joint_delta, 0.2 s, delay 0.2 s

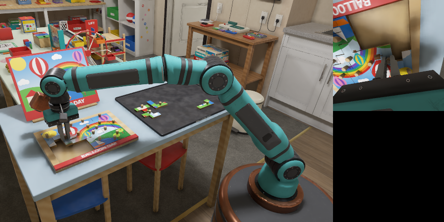R joints -80 39 59 0 82 57, 225 946 819, 1 0 -100, -39 92 0, 11. Camera -649 838 1422, 82 -28 -50, -29 -96 6

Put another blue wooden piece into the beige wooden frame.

R501501503500496500489
